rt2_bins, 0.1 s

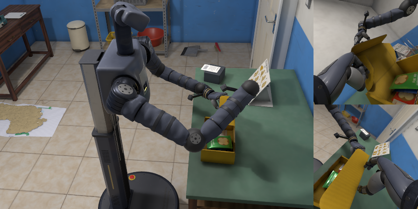R 548 -16 1068, -10 2 -99, 6 100 1, 63, tips 16 10 125, 24 87 125, 6 89 126, -10 40 65, -21 39 59. L 511 91 966, 54 -65 -53, -34 41 -85, 0, tips 21 -44 80, 17 -47 124, 6 -44 74, -10 -40 66, -22 -39 60. Base. Camera 382 -1200 1987, -14 79 -60, 99 13 -6

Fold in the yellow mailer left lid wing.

0 128 128 128 128 128 128 45 128 127 128 127 129 128 128 128 128 128 128 129 128 128 128 135 122 129 128 128 138 255 128 128 128 128 128 128 128 128 128 128 128 128 128 128 128 128 128 128
